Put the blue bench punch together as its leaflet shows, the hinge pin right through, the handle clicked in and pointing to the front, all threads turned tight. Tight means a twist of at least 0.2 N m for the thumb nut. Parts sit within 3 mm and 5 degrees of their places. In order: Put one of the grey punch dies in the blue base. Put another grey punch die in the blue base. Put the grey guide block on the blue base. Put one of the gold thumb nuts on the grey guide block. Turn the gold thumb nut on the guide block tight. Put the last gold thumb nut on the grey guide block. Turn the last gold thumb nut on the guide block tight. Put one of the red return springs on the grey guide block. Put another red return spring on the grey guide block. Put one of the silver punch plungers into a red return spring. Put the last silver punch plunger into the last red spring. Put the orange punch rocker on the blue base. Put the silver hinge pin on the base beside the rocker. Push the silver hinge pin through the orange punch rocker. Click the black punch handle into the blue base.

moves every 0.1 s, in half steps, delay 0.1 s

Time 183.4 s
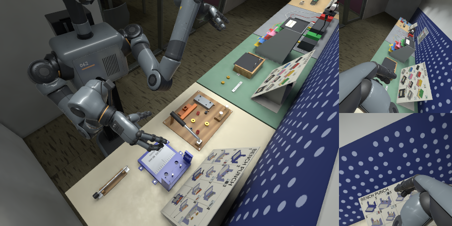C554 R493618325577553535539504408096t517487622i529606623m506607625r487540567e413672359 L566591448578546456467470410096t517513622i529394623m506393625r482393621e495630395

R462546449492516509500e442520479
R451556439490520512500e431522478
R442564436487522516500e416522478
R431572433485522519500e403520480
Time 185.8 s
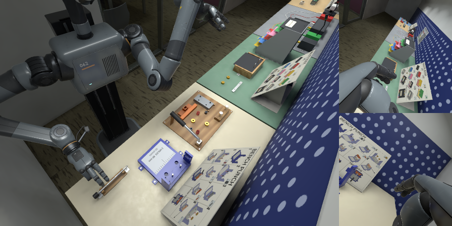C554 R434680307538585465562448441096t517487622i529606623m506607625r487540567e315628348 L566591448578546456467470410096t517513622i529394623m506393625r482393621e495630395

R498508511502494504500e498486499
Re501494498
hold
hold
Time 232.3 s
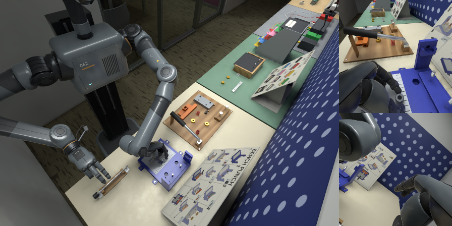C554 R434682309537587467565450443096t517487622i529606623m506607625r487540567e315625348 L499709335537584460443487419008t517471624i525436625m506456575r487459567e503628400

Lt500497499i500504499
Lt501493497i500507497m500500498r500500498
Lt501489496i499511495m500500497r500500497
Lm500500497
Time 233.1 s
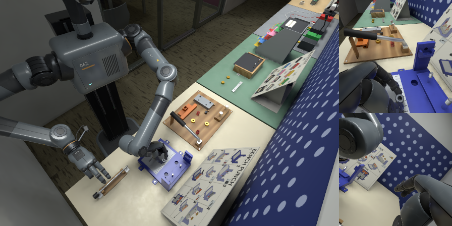C554 R434682309537587467565450443096t517487622i529606623m506607625r487540567e315625348 L499706334537584460444486419003t515468623i525440625m506456570r487459563e503627400

L513502425499502502500m500500497r500499498
L509518439t501494499i499507498r500499498
L505520463t501493498i499508497r500499498
Lt501491498i499509497m500499498r500499498
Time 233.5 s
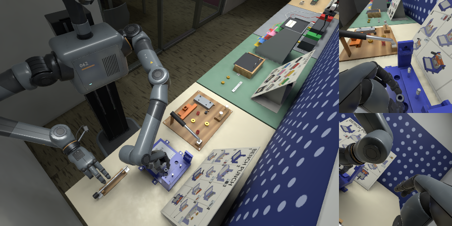C554 R434682309537587467565450442096t517487622i529606623m506607625r487540567e315625348 L502705320536584460443486419004t517468623i525439625m506456567r487459560e493629394

Lt502490497i499509497r500499498
Lt502493498i499506498
Lt503495499i500505499r500500501
L500502500m500501501
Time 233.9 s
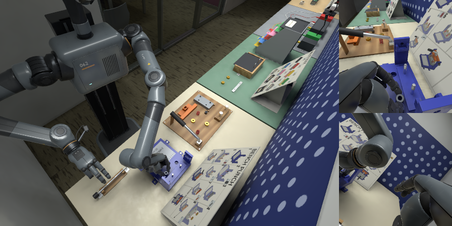C554 R434681309537587467565450443096t517487622i529606623m506607625r487540567e315625348 L502706318536584460443486419004t516468623i525440625m506455565r486457557e491630393

L500506500t502495499m500501502r500501502
L501508503
L501508503
L502506501
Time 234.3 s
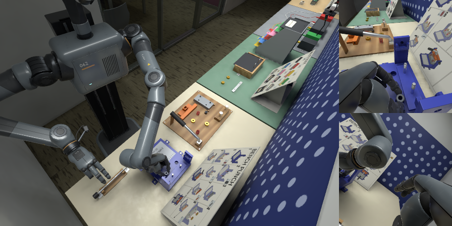C554 R434682309537587467565450443096t517487622i529606623m506607625r487540567e315625348 L502707318536584460443486419004t517468624i525439625m506456566r487458559e491630393

hold
hold
hold
L499500502
L497502501
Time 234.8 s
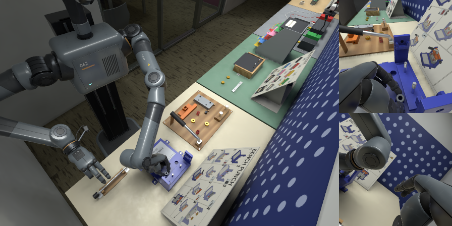C554 R434682309537587467565450443096t517487622i529606623m506607625r487540567e315625348 L502708319536584460443486419004t517468624i525439625m506456567r487458559e490631393

hold
L500504500
hold
hold
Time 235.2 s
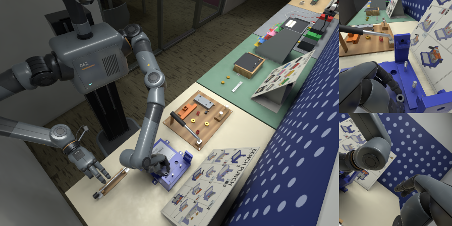C554 R434682309537587467565450443096t517487622i529606623m506607625r487540567e315625348 L502709319536584460443486419004t517468624i525439625m506456567r487458559e490631393

L502502501
L503502502
L502502501
hold
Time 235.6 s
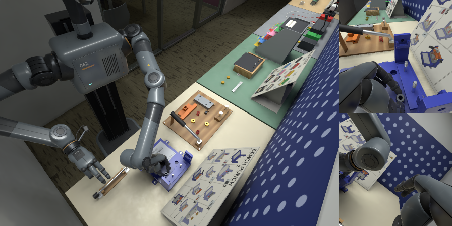C554 R434682309537587467565450443096t517487622i529606623m506607625r487540567e315625348 L502709319536584460443486419004t517468624i525439625m506456567r487458559e490631393

L498502499
hold
Lt501494499i500507498
Lt501493498r500500499
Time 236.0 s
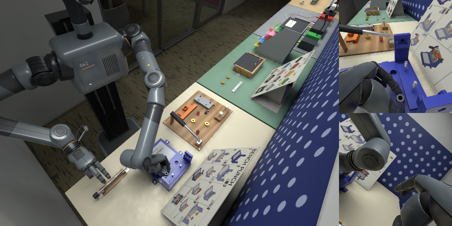C554 R434682309537587467565450443096t517487622i529606623m506607625r487540567e315625348 L502709319536584460443486419004t517469624i525440625m506456567r487458559e490631393

Lt501494499i500506498m500500499
Lt501498499i500502499
Lt500501500i500499500m500500501r500500501
Lt500502500i500498500m500500501r500500501
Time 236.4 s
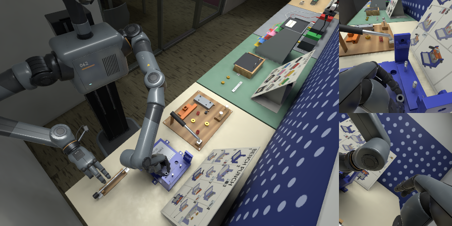C554 R434682309537587467565450443096t517487622i529606623m506607625r487540567e315625348 L502709319536584460443486419004t517468624i525440625m506456566r487458559e490631393

Lt500502500i500498500
Lt500502500i500497500
Lt501504500i501494500m500500501r500500501
Lt500502500i500493500m500500504r500501504
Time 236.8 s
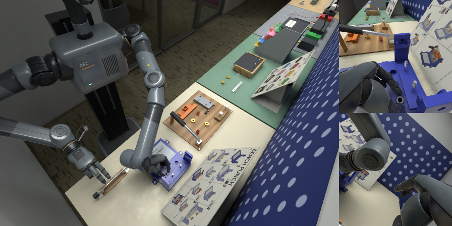C554 R434682309537587467565450443096t517487622i529606623m506607625r487540567e315625348 L502709319536584460443486419008t517471624i525438625m506456567r487458559e490631393

Li501493501m500500506r500501505
Lm500500506r500501505
hold
Lm500500502r500500502
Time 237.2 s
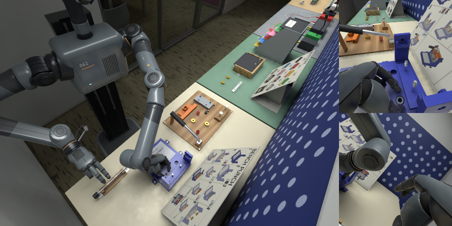C554 R434682309537587467565450443096t517487622i529606623m506607625r487540567e315625348 L502709319536584460443486419012t517473624i525434625m506456573r487460564e490631393

L502502501
Lr500500501
hold
L502496501
L504474505
L510446511500504500500i500499500
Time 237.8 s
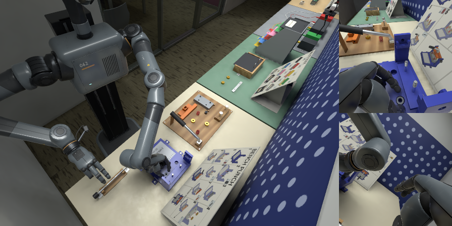C554 R434682309537587467565450443096t517487622i529606623m506607625r487540567e315625348 L502709319536584460443486419013t517473624i525432625m506456574r487460567e490631393

L524432533503510502500i500502500
L541436561506516502500
L554448581507520500500i500502500
L559464589508522503500
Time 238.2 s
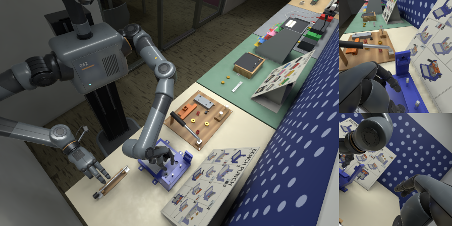C554 R434682309537587467565450443096t517487622i529606623m506607625r487540567e315625348 L506698324534585459439486422013t517473624i525432625m506456574r487460567e504621400

L559476592509524504500
L561482593511524502500
L561486593511524502500
L563490594511524502500
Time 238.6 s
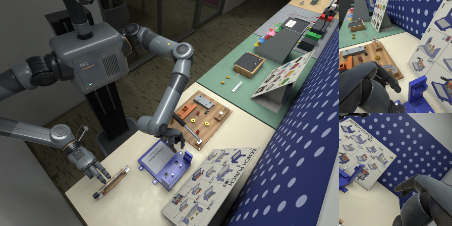C554 R434682309537587467565450443096t517487622i529606623m506607625r487540567e315625348 L519690345524588458425490435012t517473624i525433625m506456574r487460567e522610419

L563494594509524501500
L563498594509524501500
L561500593511524502500
L561502593509524504500
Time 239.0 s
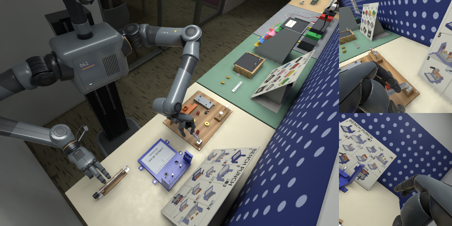C554 R434682309537587467565450443096t517487622i529606623m506607625r487540567e315625348 L532689365516590460414493449012t517473624i525433625m506456574r487460567e531603443

L561504593508524503500
L561506593509524501500
L561508593509524501500
L561510593508524503500
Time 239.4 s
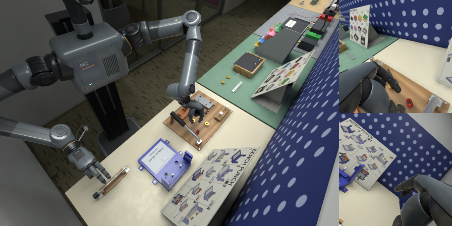C554 R434682309537587467565450443096t517487622i529606623m506607625r487540567e315625348 L545690386507593464406494466012t517473624i525433625m506456574r487460567e531599468

L561514590508524503500
L561520590509524501500
L559524589509522501500
L555530584508522503500
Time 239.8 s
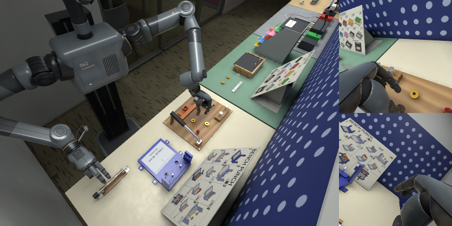C554 R434682309537587467565450443096t517487622i529606623m506607625r487540567e315625348 L558693405500595470402494483012t517473624i525433625m506456574r487460567e524597489

L544534565506518502500
L529536543503510499500
L515522522500504500500
L504508505500502500500
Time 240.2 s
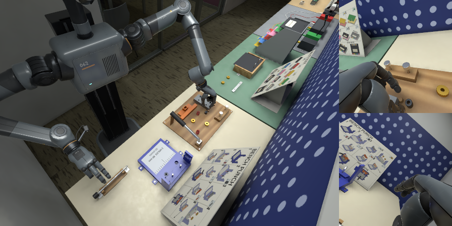C554 R434681309537587467565450443096t517487622i529606623m506607625r487540567e315625348 L566699419495596474400493495012t517473624i525433625m506456574r487460567e520598497

hold
hold
L498512489t500502500i500498500
L498526477t500503500
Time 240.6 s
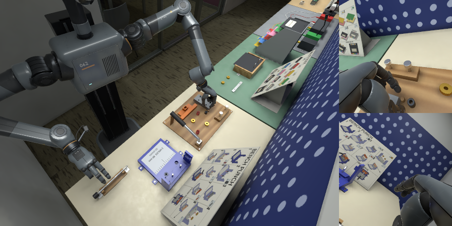C554 R434682309537587467565450443096t517487622i529606623m506607625r487540567e315625348 L567701421495596474400494496012t517473624i525433625m506456574r487460567e520598497

L498534477502500501500
L500534486
L499532494
L498526499
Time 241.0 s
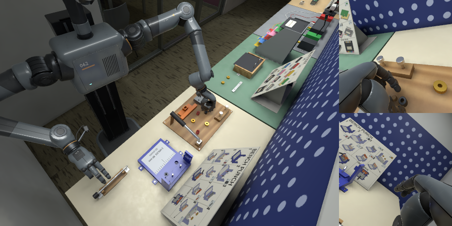C554 R434682309537587467565450442096t517487622i529606623m506607625r487540567e315625348 L567708417494597475400493496016t517476624i525431625m506456574r487460567e524601490

L497516501
L500504500
hold
hold
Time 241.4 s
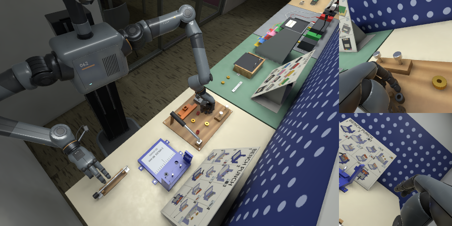C554 R434682309537587467565450443096t517487622i529606623m506607625r487540567e315625348 L567712417494597475400493496016t517476624i525431625m506456574r487460567e526602488

L500500500t500496500i499504500
Lt500494500i499507500
Lt500494500
Lt500495500i499507500
Lt500496500i499507500
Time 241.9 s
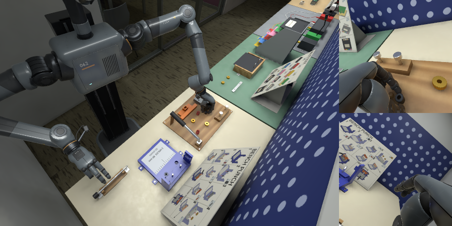C554 R434682309537587467565450443096t517487622i529606623m506607625r487540567e315625348 L567712417494597475400493496010t517472624i525436625m506456574r487460567e526602488

Lt500498500i500503499
Lt501496499i500505498
Lt501491497i499509496m500500497r500500497
L500496500t502488496i499512495
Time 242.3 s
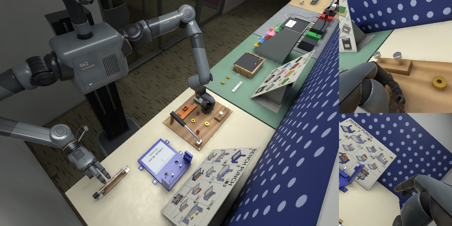C554 R434682309537587467565450443096t517487622i529606623m506607625r487540567e315625348 L567712417494597475400493496006t516470624i525440625m506456574r487460567e526602488

L497472498500498500500i499511496m500500497r500500497
L488444492500494500500t503488497i499511496m500500497r500500497
L467428478500488500500m500500497r500500497
L446428462500480500500t503489497m500500497r500500497
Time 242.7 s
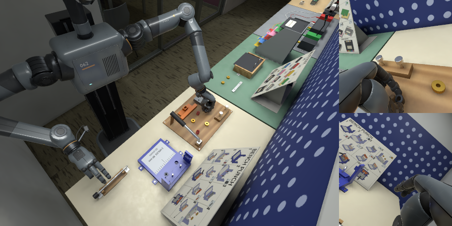C554 R434682309537587467565450443096t517487622i529606623m506607625r487540567e315625348 L566706416495597475400493494004t515469623i525441625m506456571r487460563e524600491

L434438444500474500500e510486471
L429452434500472500500m500500497r500500497
L427462426502468501500
L426470420502466501500
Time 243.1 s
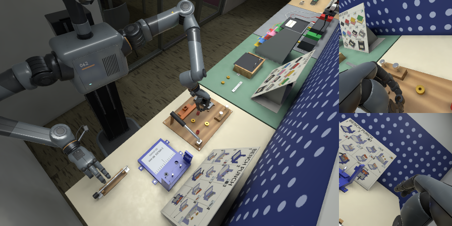C554 R434681309537587467565450443096t517487622i529606623m506607625r487540567e315625348 L555693407499596474402493480003t515468623i525441625m506456568r487460560e525597487

L429478415500466500500m500500497r500499499
L432484410500466500500
L437488406500466500500e509510362
L440492406502468501500m500499499r500499499
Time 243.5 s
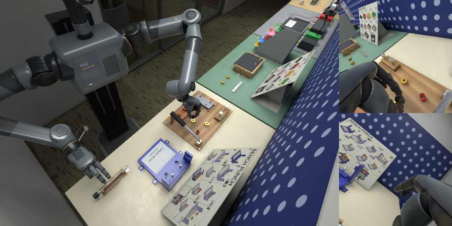C554 R434682309537587467565450443096t517487622i529606623m506607625r487540567e315625348 L538687388506596474412493453004t515468623i525441625m506456564r487459558e532599463

L444498403500468500500
L448504401500468500500
L455510401500468500500
L458518400500470500500
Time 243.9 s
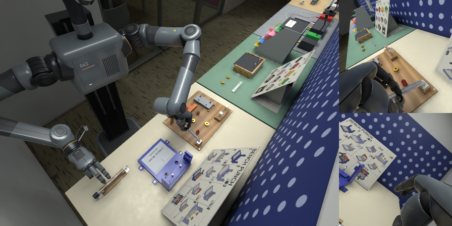C554 R434682309537587467565450443096t517487622i529606623m506607625r487540567e315625348 L527686367512597477426494433004t515468623i525441625m506455563r487458557e529603435

L462526401498470499500
L467534401498472499500
L476548410497476501500
L482562421497480501500
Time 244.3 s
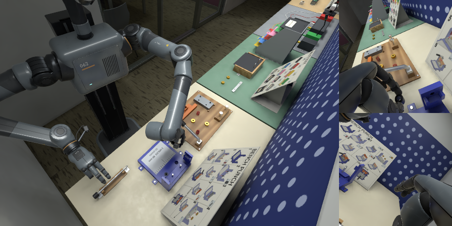C554 R434682309537587467565450442096t517487622i529606623m506607625r487540567e315625348 L519692345517597482444494418004t515468623i525441625m506455563r487458557e516614411

L491562448498486499500
L496554473498494499500t504489497r500499500
L502532489
hold
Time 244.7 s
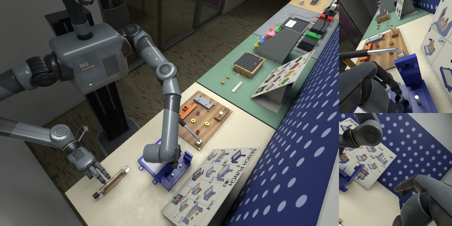C554 R434682309537587467565450442096t517487622i529606623m506607625r487540567e315625348 L515705333519597484454494412004t515468623i525441625m506455563r486458557e502625399

L503500502498500499500
L502500501
hold
hold
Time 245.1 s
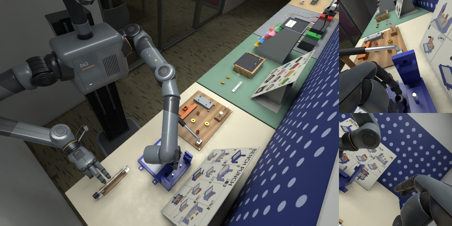C554 R434682309537587467565450443096t517487622i529606623m506607625r487540567e315625348 L516706333519597483454494412004t516469623i525441625m506455563r486457557e501626398

L502502501
L502506501
L502510501
L500510500
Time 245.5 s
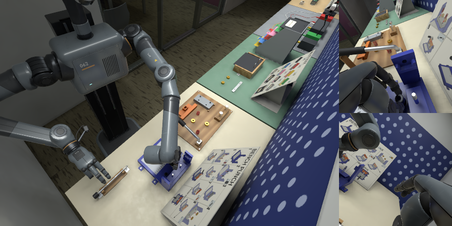C554 R434682309537587467565450443096t517487622i529606623m506607625r487540567e315625348 L516707333519597483454494412004t516469623i525441625m506455563r486457557e501626398

hold
hold
hold
L499500502
L499502502
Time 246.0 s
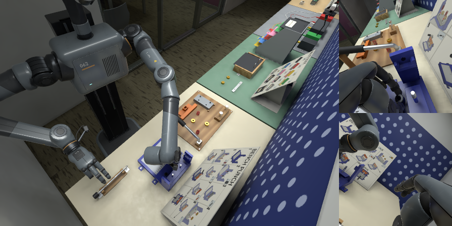C554 R434682309537587467565450443096t517487622i529606623m506607625r487540567e315625348 L516708333519597483454494412004t516469623i525441625m506455563r486457557e501627398

hold
L498504499
L500502500
hold
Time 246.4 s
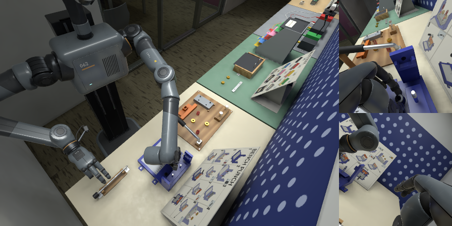C554 R434682309537587467565450443096t517487622i529606623m506607625r487540567e315625348 L516709333519597483454494412004t516469623i525441625m506455563r486457557e501628398

L501500503
hold
L502502501
hold
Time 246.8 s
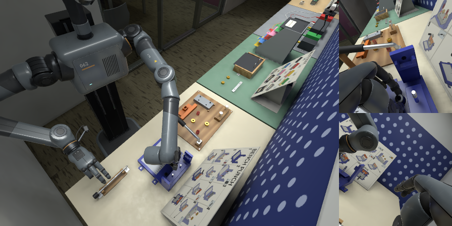C554 R434682309537587467565450443096t517487622i529606623m506607625r487540567e315625348 L516709333519597483453494412004t516468623i525441625m506455563r486457557e501628398

L498500499
hold
L500500500
hold
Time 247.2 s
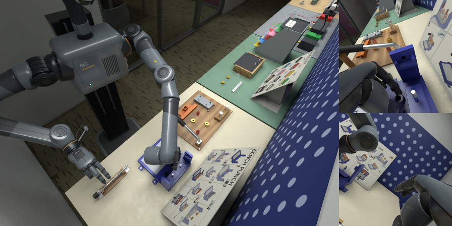C554 R434682309537587467565450443096t517487622i529606623m506607625r487540567e315625348 L516709333519597483454494412004t516468623i525441625m506455563r486457557e501628398

Lt503491498i499509497
Lt501497499i500503499
Lt500501500i500499500
Lt500501500i500499500
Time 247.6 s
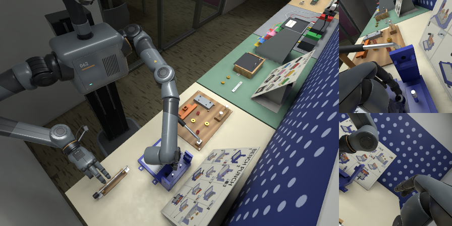C554 R434682309537587467565450443096t517487622i529606623m506607625r487540567e315625348 L516709333519597483454494412004t516469623i525441625m506455563r486457557e501628398

Lt500501500i500498500
Lt500502500i500497500
Lt500504500i500496500
Li500495500
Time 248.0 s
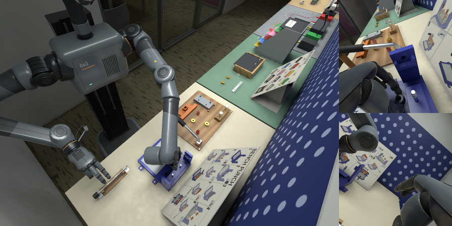C554 R434682309537587467565450443096t517487622i529606623m506607625r487540567e315625348 L516709333519597483454494412008t516471623i525439625m506455563r486457557e501628398

Lt500501500
hold
Li500498500
Li500499500
hold
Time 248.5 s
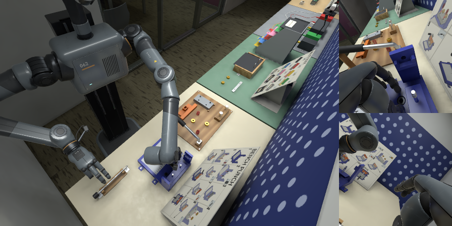C554 R434682309537587467565450443096t517487622i529606623m506607625r487540567e315625348 L516709333519597483454494412012t516473623i525434625m506455563r486457557e501628398

hold
L500474500
L499444502i500501500
L498418503t501500500i500500501m500501505r500502504
L492404509i500500501m500500506r500503506
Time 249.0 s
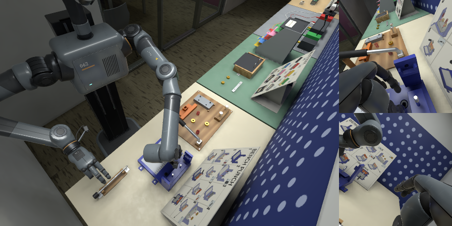C554 R434682309537587467565450443096t517487622i529606623m506607625r487540567e315625348 L516701333519597483453493412012t516473623i525434625m506455563r486457557e503624399

L478402519i500499500m500500506r500502507
L465408532i500500499m500500506r500501506e526436522
L456416541m500500505e517422521
L452420545m500501504e507414519
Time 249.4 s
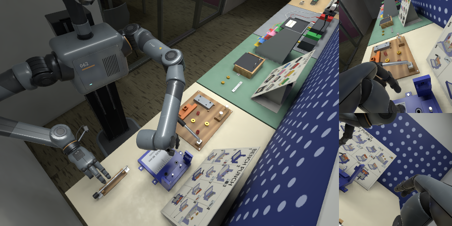C554 R434682309537587467565450443096t517487622i529606623m506607625r487540567e315625348 L511683337519597482453493412012t517473623i525434625m506456570r487460564e509611403

L450422544m500500503r500500501e497410519
L454426541e487408520
L463438535e483422518
L472454527e484444513
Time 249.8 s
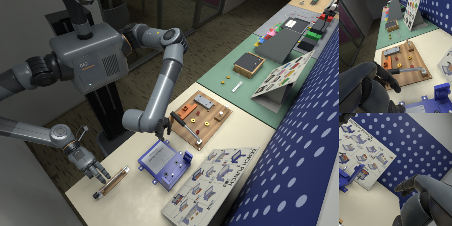C554 R434682309537587467565450443096t517487622i529606623m506607625r487540567e315625348 L500664347520596482453493412012t517473623i525434625m506456575r487460566e509592408

L486476515e490468508
L495492504
hold
hold
